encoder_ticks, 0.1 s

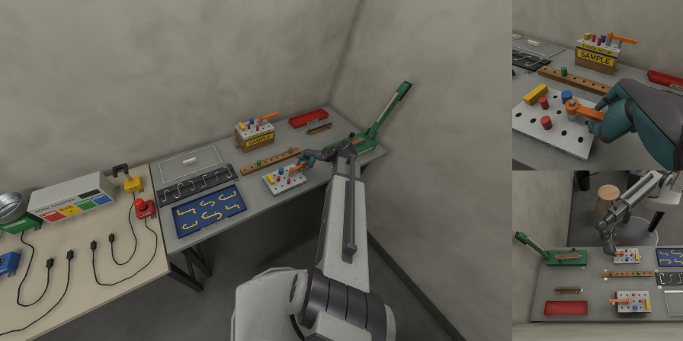R joints 24 83 79 46 -76 -46, 623 -82 73, -16 43 -89, 92 38 2, 4, tips 15 32 121, 15 68 123, 7 33 71, -8 29 66, -17 31 57. Torso joints 590. Base. Camera 30 167 785, 63 -3 -78, -5 -100 0
2319,2991,79,2574,1186,1524,4,15,32,121,15,68,123,7,33,71,-8,29,66,-17,31,57,590,0,0,2048

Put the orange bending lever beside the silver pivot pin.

2319,2991,79,2574,1186,1523,21,15,19,122,15,79,123,7,34,80,-9,30,74,-17,31,65,590,0,0,2048
